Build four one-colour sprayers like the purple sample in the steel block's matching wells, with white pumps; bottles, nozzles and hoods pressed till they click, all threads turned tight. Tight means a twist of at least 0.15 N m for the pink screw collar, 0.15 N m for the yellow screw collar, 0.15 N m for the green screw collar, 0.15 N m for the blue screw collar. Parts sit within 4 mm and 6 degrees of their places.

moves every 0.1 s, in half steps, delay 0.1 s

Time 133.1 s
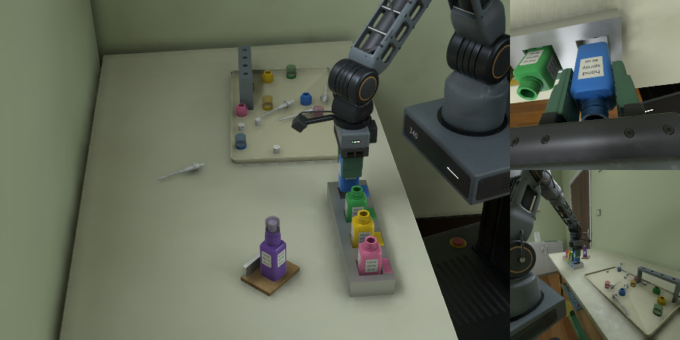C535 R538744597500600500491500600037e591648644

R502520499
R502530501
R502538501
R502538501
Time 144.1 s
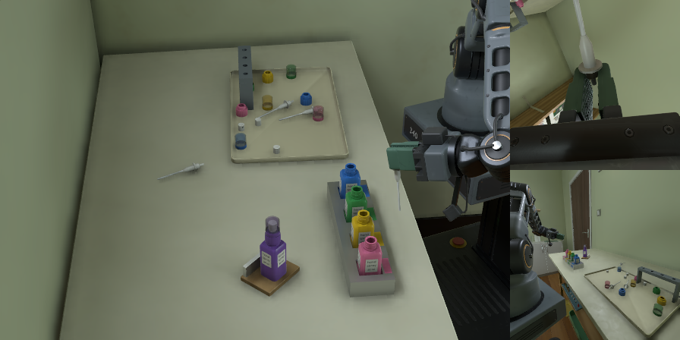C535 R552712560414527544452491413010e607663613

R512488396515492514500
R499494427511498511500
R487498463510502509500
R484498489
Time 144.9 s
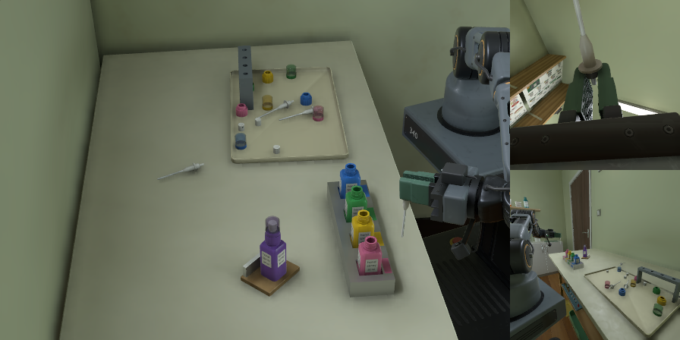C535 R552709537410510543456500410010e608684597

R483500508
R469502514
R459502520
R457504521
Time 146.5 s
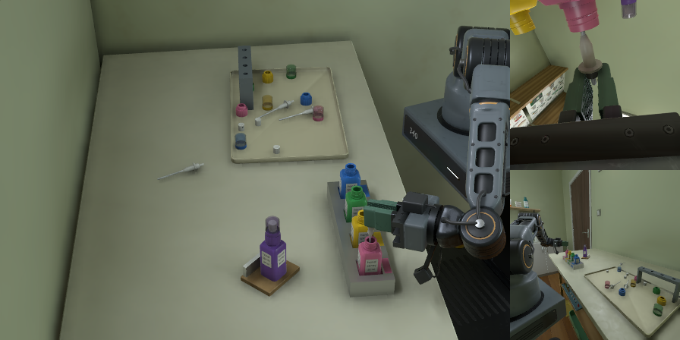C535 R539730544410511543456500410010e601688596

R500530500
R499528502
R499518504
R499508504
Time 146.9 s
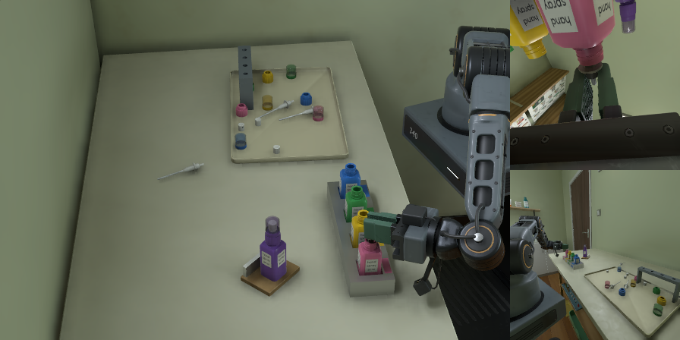C535 R540736543410511543457499410010e601691595

hold
hold
R499502504502500499516
hold
hold
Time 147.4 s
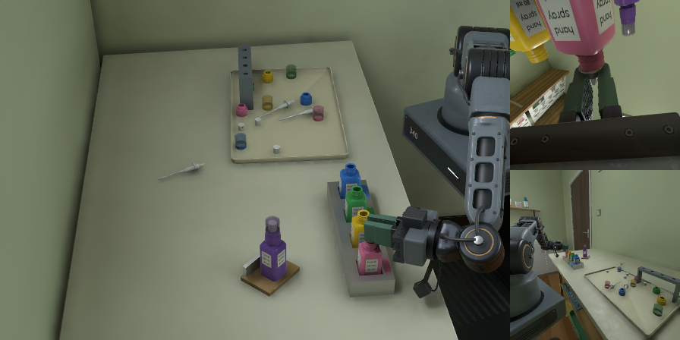C535 R540736543410511543457499410010e601692595

hold
hold
hold
hold
R500500500
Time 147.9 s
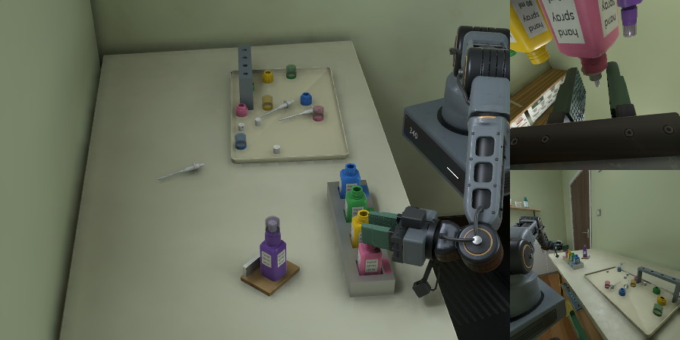C535 R540737544410511543457500410026e601692595

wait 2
R497476503494506500495
R492450512487514501500
R473438536475524501500
R452446559465534501500
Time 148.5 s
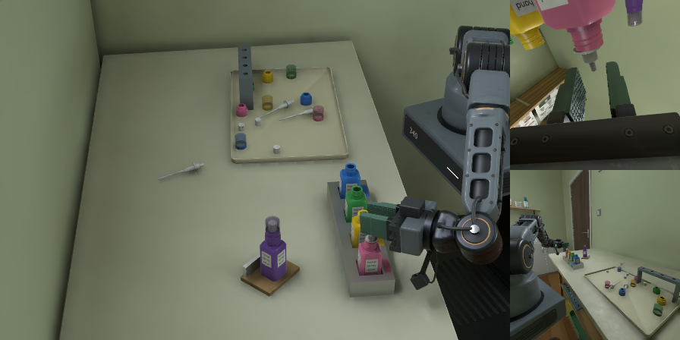C535 R539730545413513548451494413026e600690596

R437460578461542499500
R431472583460544501500
R431486585458542501500
R431492585458542501500
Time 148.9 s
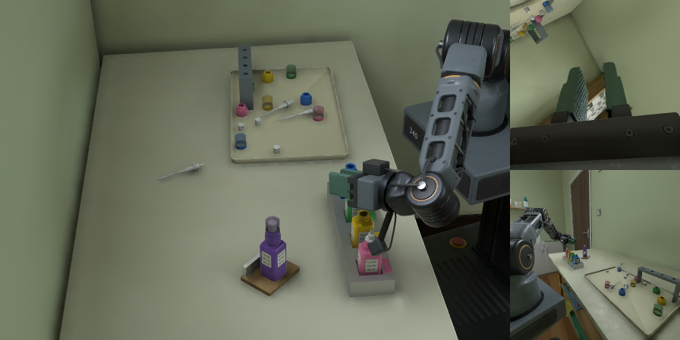C535 R526723562430529565429471436021e592681602

R431498585458542501500
R429504584459542499500
R429508584459542499500
R430510582458542501500
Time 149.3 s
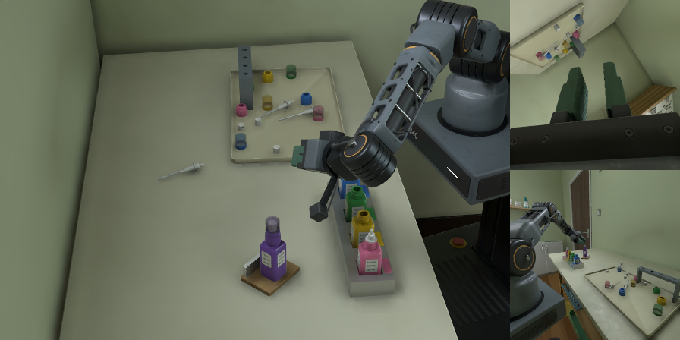C535 R511723580451550572414456472021e582675611

R430514580460542501500
R430518580460542501500
R431522578458542501500
R431524578458542501500
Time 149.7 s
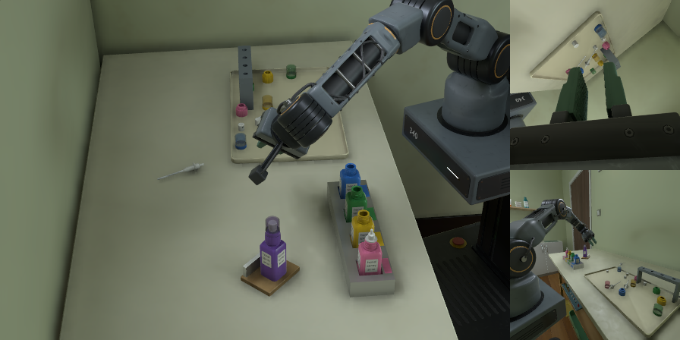C535 R497726597472570566413453514021e571673621

R431528576458542501500
R430534574458542501500
R432538573458542501500
R433544571458540501500
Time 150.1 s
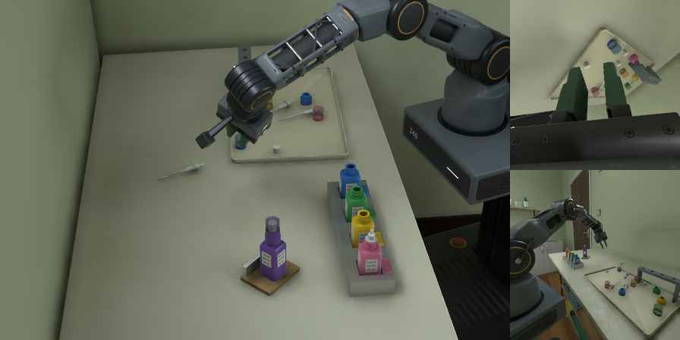C535 R482732613489588547424462553021e561675631

R436552567458540501500
R439560562458542501500
R446572552460542501500
R458580540462538502500
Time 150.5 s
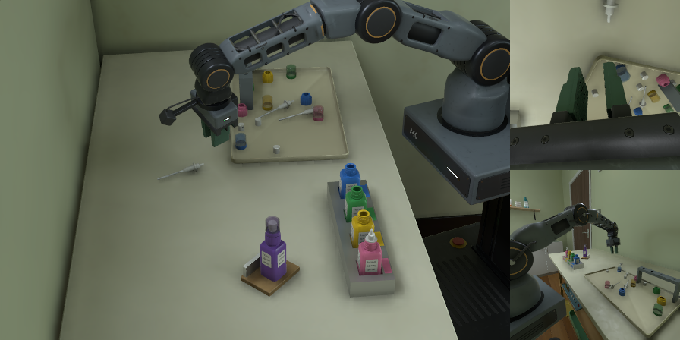C535 R469744628499598520446483582021e550682642

R475576522470530502500
R489562509479520500500
R498536499489510501500
hold
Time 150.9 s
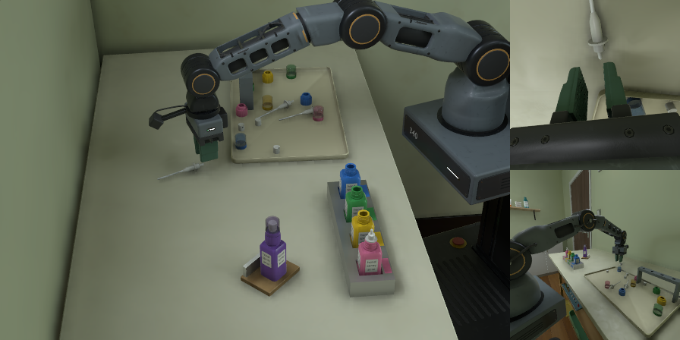C535 R465759632500600501463499593021e545689649

R501498498500500500500
hold
hold
R497502503
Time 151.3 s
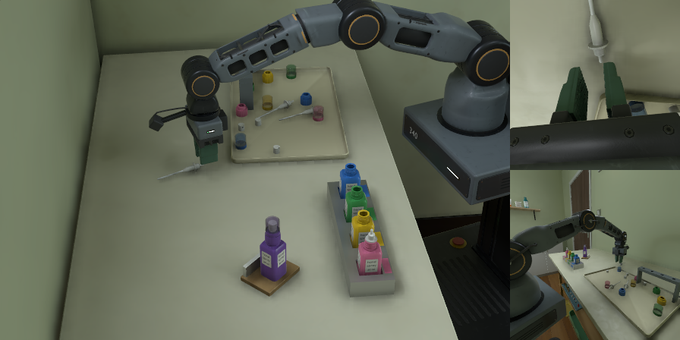C535 R465759632500600500464500593021e545689650

R494506507498498501500
R492510508
R494514507
R497520503
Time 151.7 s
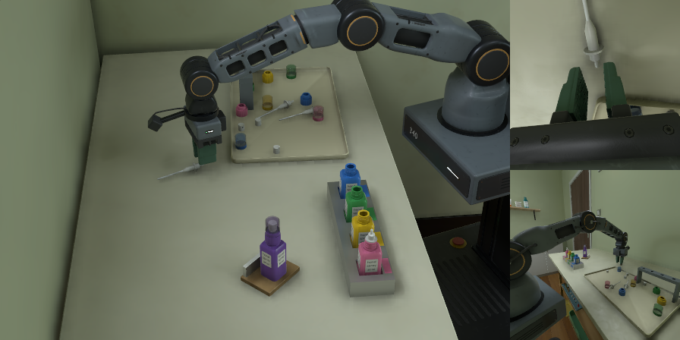C535 R463760633500600499463500593021e544690650

R499526502
R499524502
R500520500
R500512500
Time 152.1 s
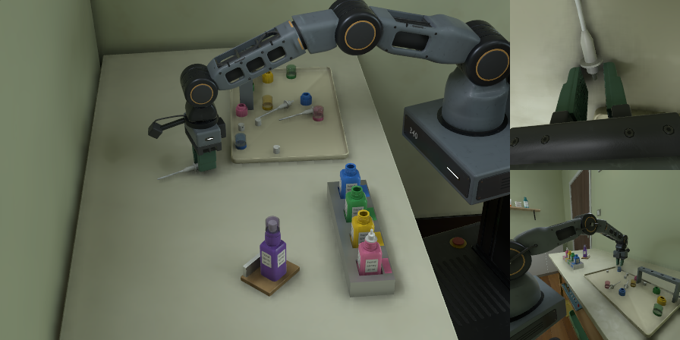C535 R463765633500600499463500593021e543692650

hold
hold
R500498500500500500479
hold
R500500500
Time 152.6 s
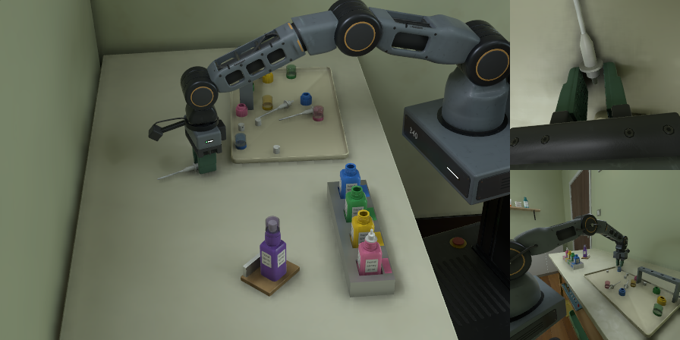C535 R463766633500600499463500593021e543693650

hold
hold
hold
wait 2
R502474501506494500500
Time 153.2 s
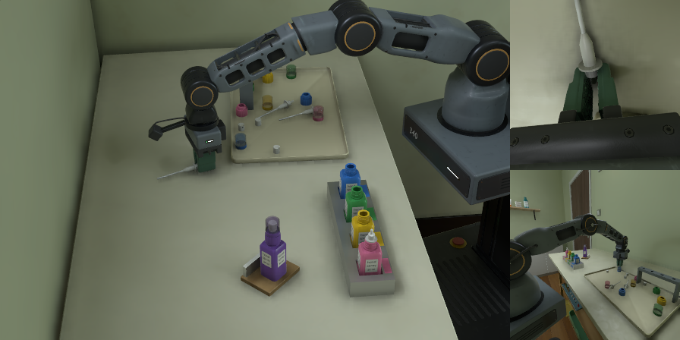C535 R463766633500600499463500593010e543693650

R504444499515486500500
R517416492525474501500
R532408482535464501500
R548408470541458501500
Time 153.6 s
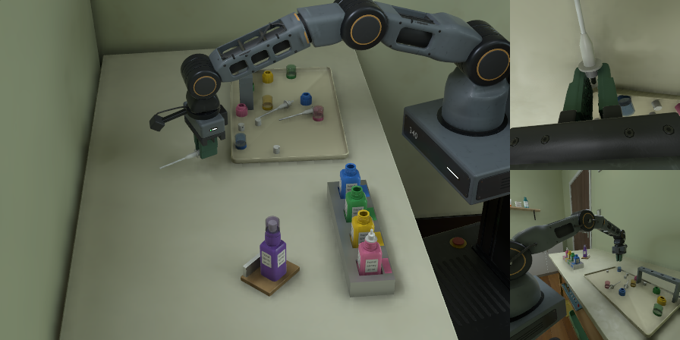C535 R466754632499599512451489586010e545688648

R561416461543456502500
R569426453545456502500
R575434448545456502500
R578442443543456502500
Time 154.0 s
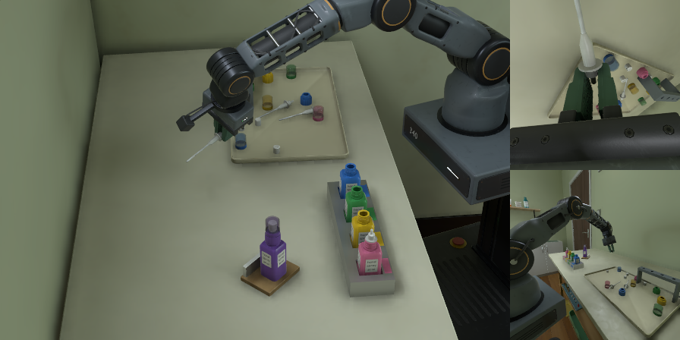C535 R478737624489591540428465559010e557674640

R581446441543456502500
R583452440543456502500
R583456440543456502500
R582460438543456502500
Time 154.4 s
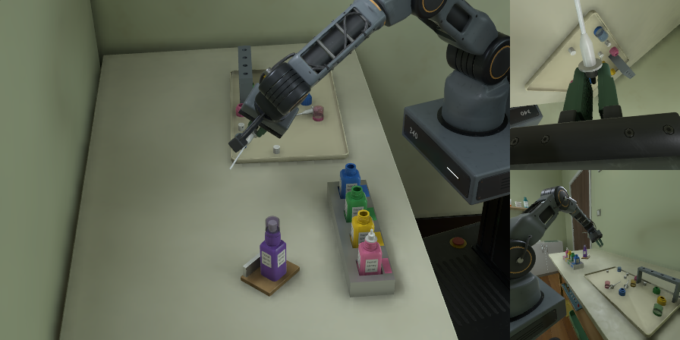C535 R495726611472575560415452520010e571665632

R582462436543456502500
R583466434543456502500
R583468432541458501500
R583472432541458501500
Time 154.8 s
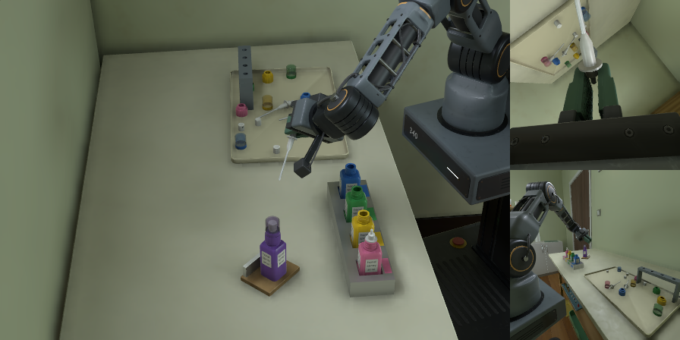C535 R512718597450554567416451476010e583660626

R582472429541458501500
R584474430543456502500
R584478428543456502500
R583480425541456503500
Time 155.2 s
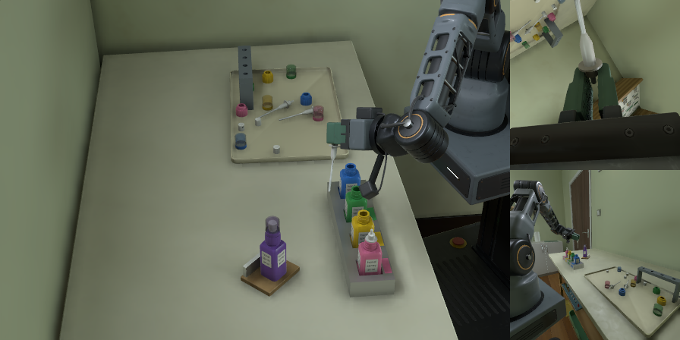C535 R530713582428533561430465438010e594659621

R583482425541458503500
R582484423541458503500
R575488425539458502500
R545494444533466501500
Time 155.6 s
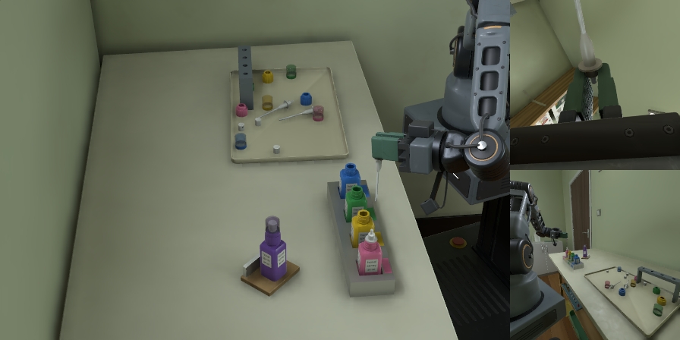C535 R547709565411516543455487412010e605660616

R514500464523476500500
R496504484512488501500
R497502495
R500500500500500500500
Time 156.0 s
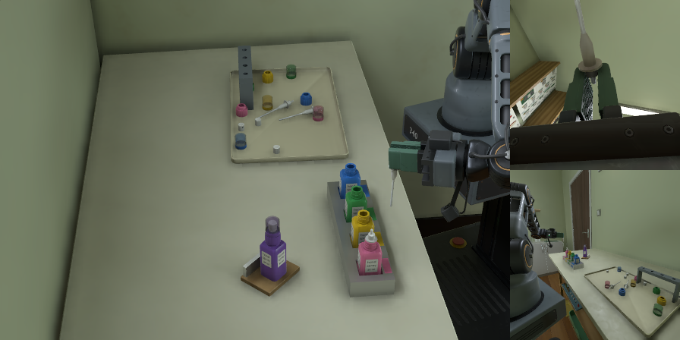C535 R550709558406510532468501405010e608661615

hold
R497500503
R479502507
R464504511498500499500
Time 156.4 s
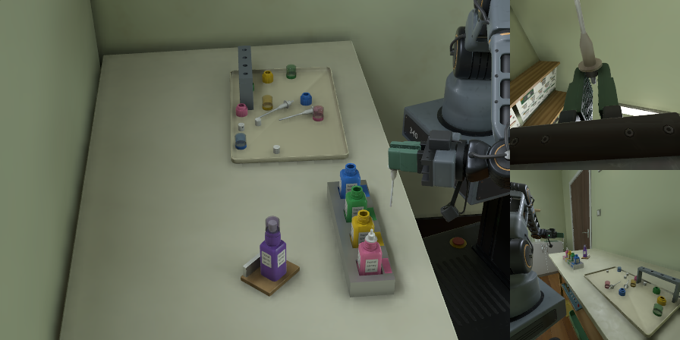C535 R550709559406511532468500405010e608661615

R453506514
R453506514
R464514511
R479522507
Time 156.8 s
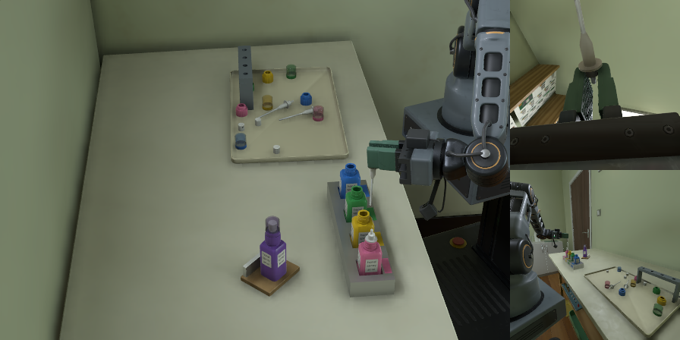C535 R540710561406511532468500405010e605661616

R491528504
R496534501
R498552499
R500568500
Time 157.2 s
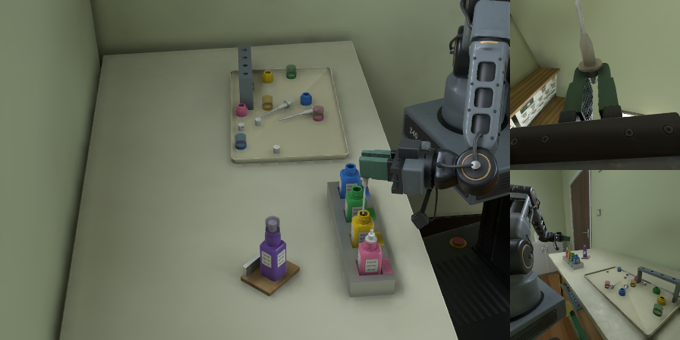C535 R539717562406511532468500405010e603663614

R500566500
R500554500
R500542500
R500536500
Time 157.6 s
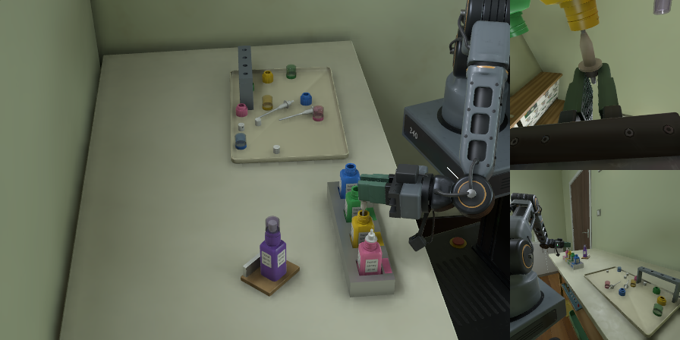C535 R539730562406511532468500405010e602668608

R500534500
R499530502501500498500
R499520502
hold
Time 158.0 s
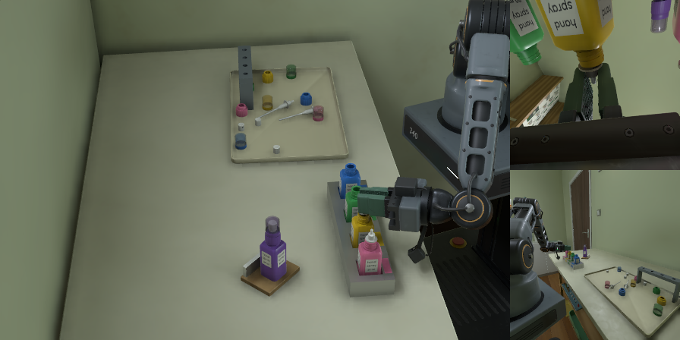C535 R539736562406511531469499405010e601672606

hold
R501502504500500500516
hold
hold
hold
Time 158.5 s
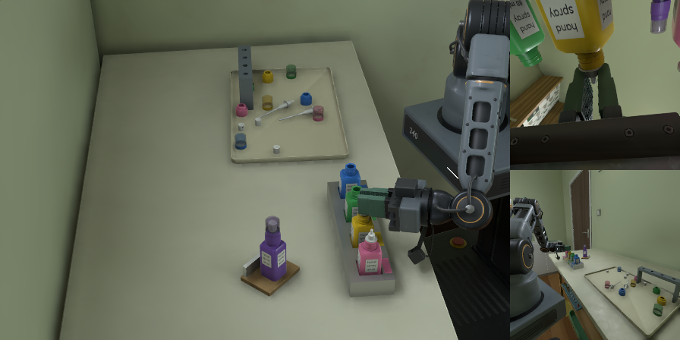C535 R539736562406511531469499405011e601672605

hold
hold
hold
hold
R499476504496504499512
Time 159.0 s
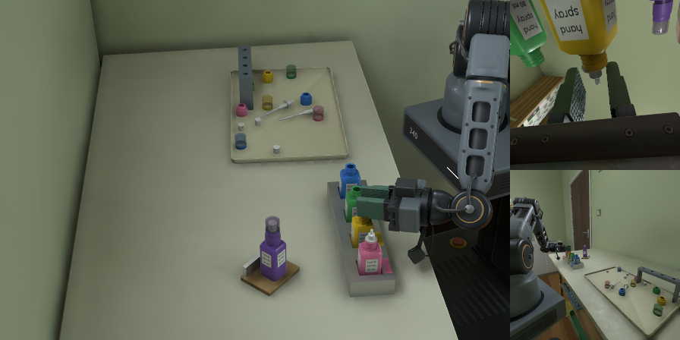C535 R539737562406511531468499405026e601672605

R496452515490510499500
R489442549479520502500
R482450580470528502500
R477462599466532503500
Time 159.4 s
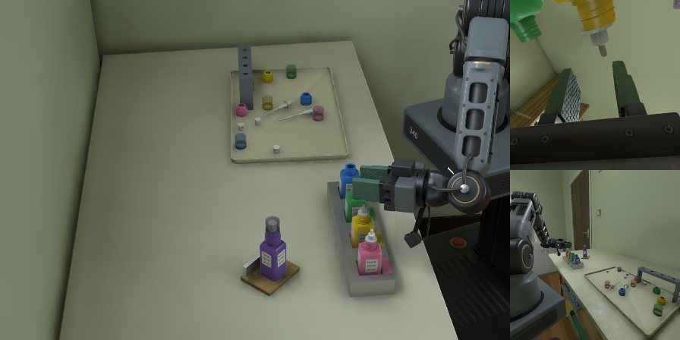C535 R537728569409514539459489409038e601667610

R476472608464534502500
R475482611464536502500
R477488614464536502500
R475492613466536503500
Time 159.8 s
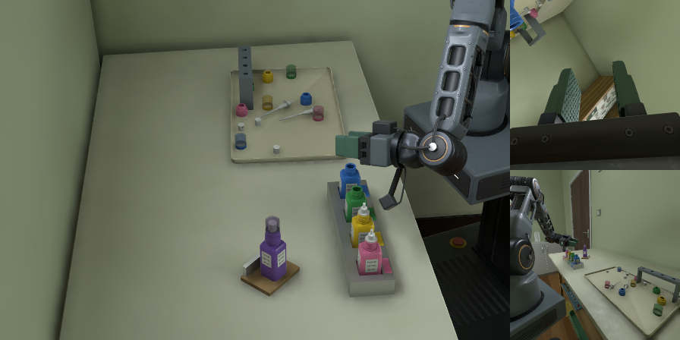C535 R533722592420525555439466428038e598657622

R475496611466536503500
R475500611464534502500
R477502612464534502500
R477502612464534502500
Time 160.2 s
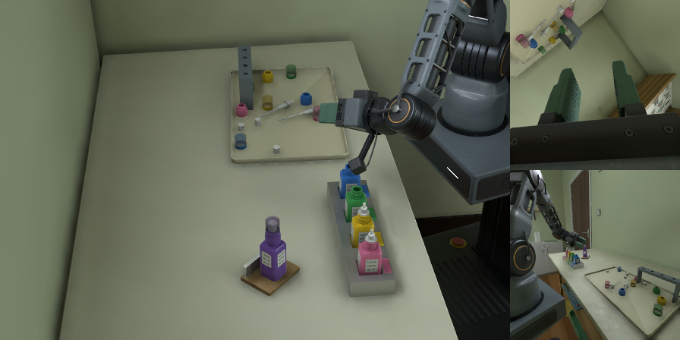C535 R528722615435539565426450456038e596650635

R476504610464534502500
R476508610464536502500
R476510610464536502500
R476510608464534502500
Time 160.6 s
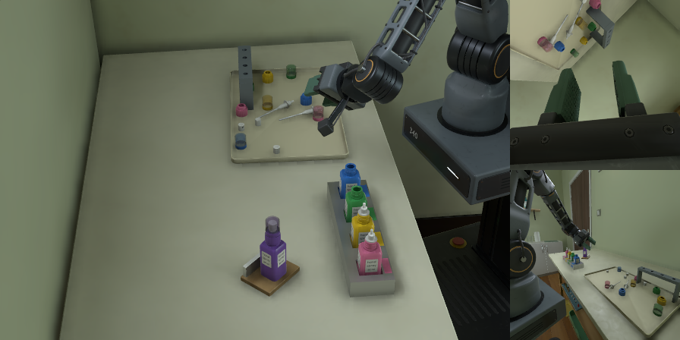C535 R524723638451555568420440490038e597645649

R476510608466534503500
R474514607466534503500
R474516607464534502500
R474518607464534502500
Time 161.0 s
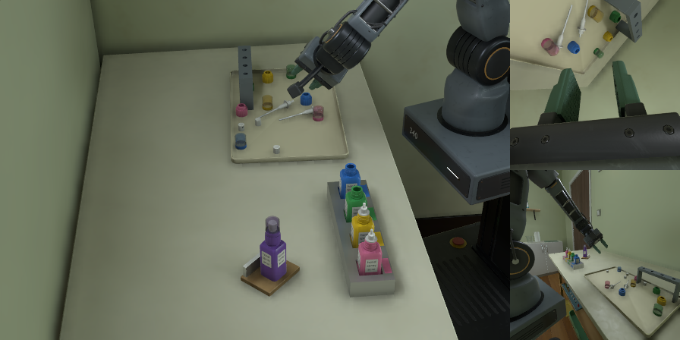C535 R519725661465571562424440525038e599642658

R475520605464534502500
R474522603463534504500
R474522603463534504500
R474526603466534503500
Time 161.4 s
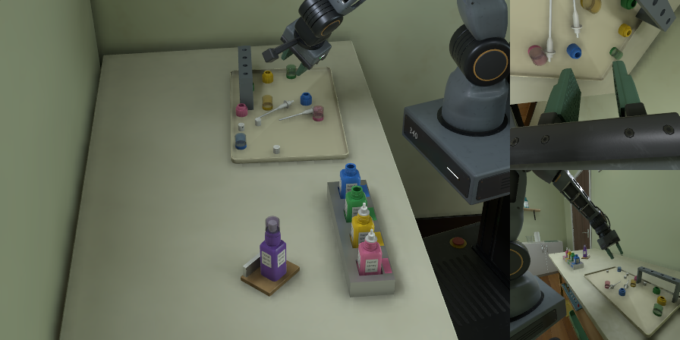C535 R514730683477585548436449558038e598642664

R472530602466534503500
R472534600464532502500
R473536598464532502500
R472542594464534502500
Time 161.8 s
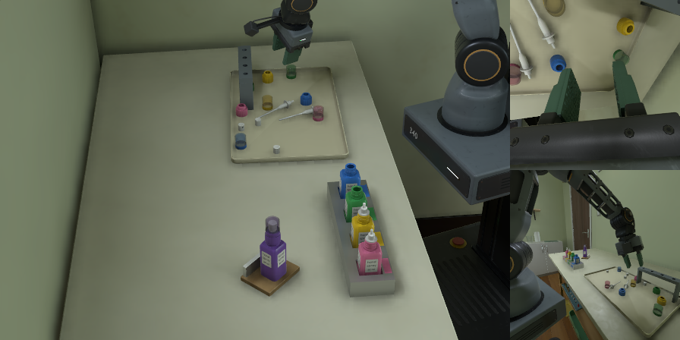C535 R509736704484594529455467583038e589645672

R473550590466534503500
R474562580466532503500
R476570566468532504500
R481570540474524503500
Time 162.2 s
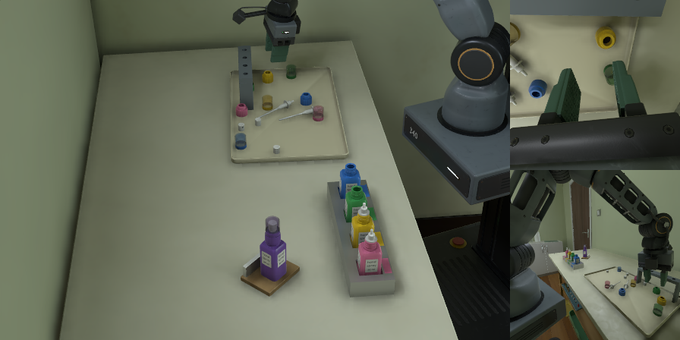C535 R504747722487599508478489597038e577653684

R489558516482516503500
R495534503491508502500
hold
hold
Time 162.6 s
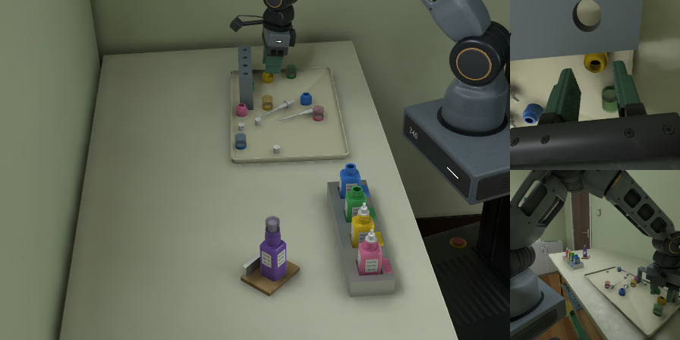C535 R501757726486599498488500599038e570660692

R501500498
hold
hold
R502506501
R501514502500502500500
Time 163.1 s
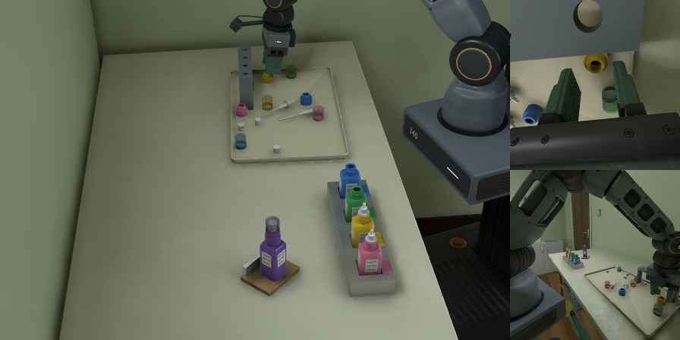C535 R501757726485599498488500599038e569660692

R499524502
R498528501
R496528501
R496524499
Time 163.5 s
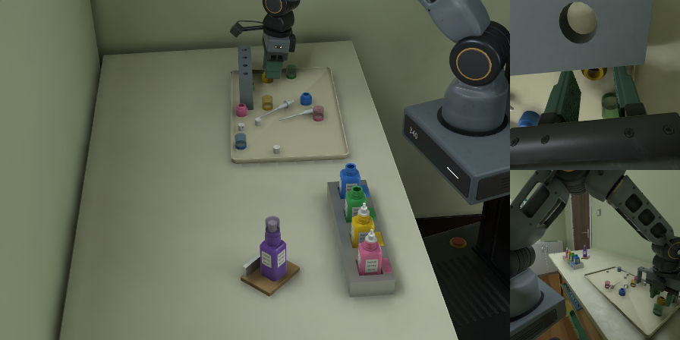C535 R501761726485599499489500599038e568662693

R498514499
hold
hold
R500500500500500500462
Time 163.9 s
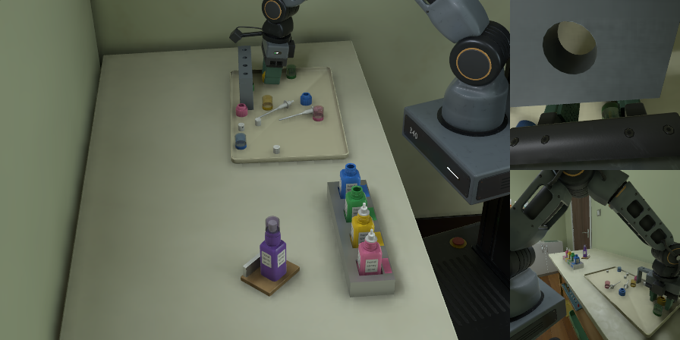C535 R501765726485599499489500599038e566664694

hold
hold
hold
hold
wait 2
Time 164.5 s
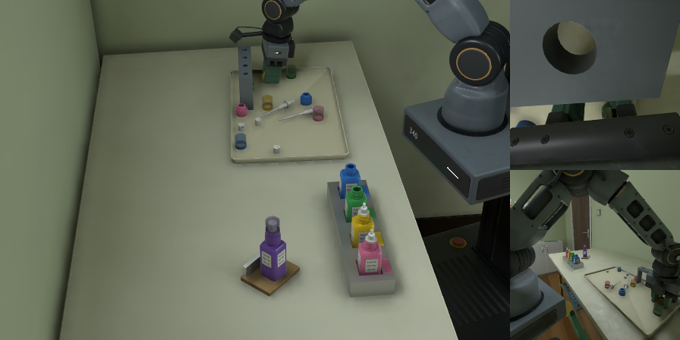C535 R501765726485599499489500599027e566664694

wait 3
R499474498501496502500
R500448492503488505500
R505430468503474503500
R508428440504460501500
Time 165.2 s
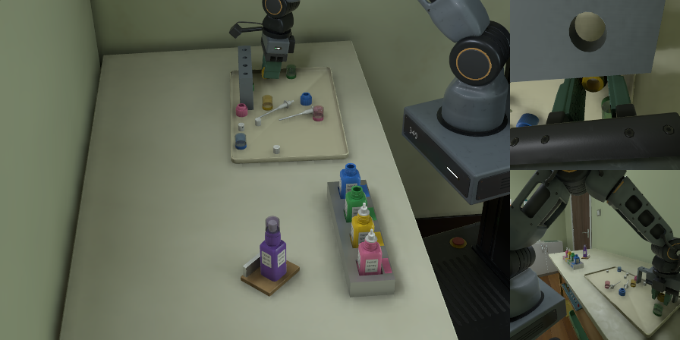C535 R501759725484599499485498599027e569661692

R515434417504452499500
R522446406503450497500
R526458399502448494500
R527464395502446494500
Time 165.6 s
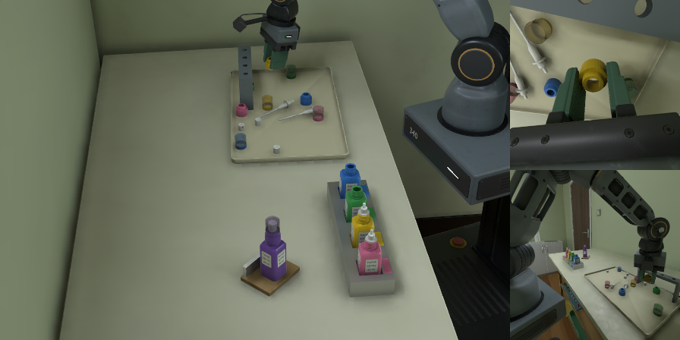C535 R504746710484599497455495589027e577652683

R527468395501444496500
R529472396499442496500
R529474394500442494500
R530476392502440494500
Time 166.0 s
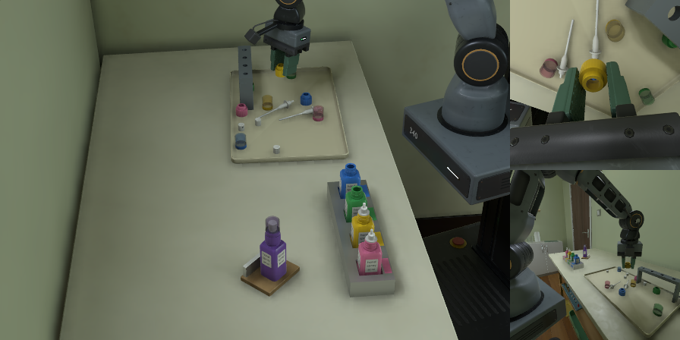C535 R509739688490599493423496564027e585647674

R532478393501438496500
R531478395499436496500
R531480395499436496500
R530482392499436496500
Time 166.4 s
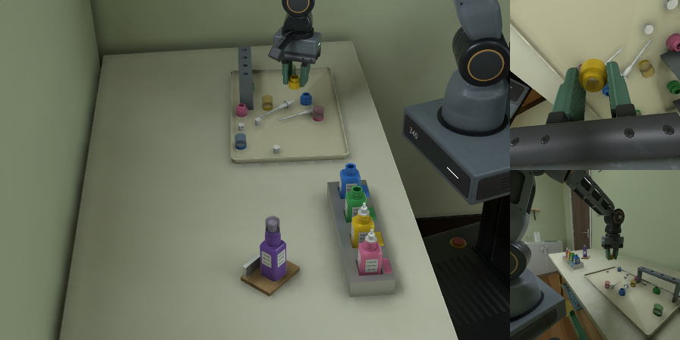C535 R515734665496600491403498524027e591644667

R531484395499434498500
R531486396499434498500
R529486396499434496500
R527486395499434496500
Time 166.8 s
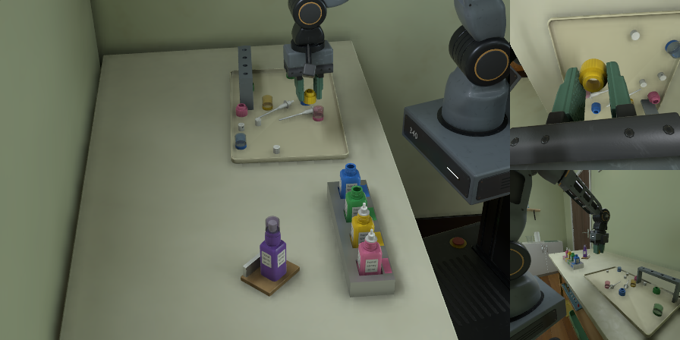C535 R521731643503600491403501477027e594643662

R529488396499434498500
R529490396499434498500
R527492393499434498500
R524492392499434498500
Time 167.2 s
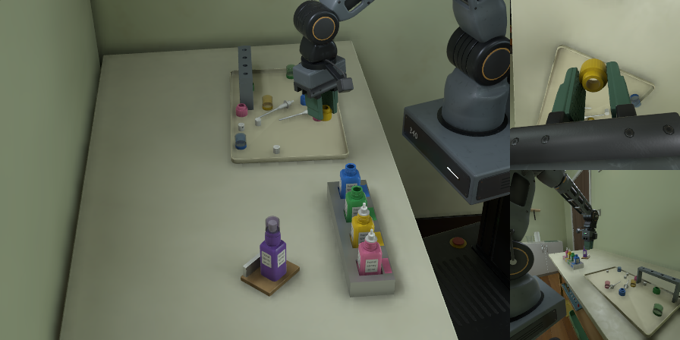C535 R527728621508600494424502435027e593644657

R524494392497436497500
R524496390497436497500
R522498390496438499500
R520500389496438499500
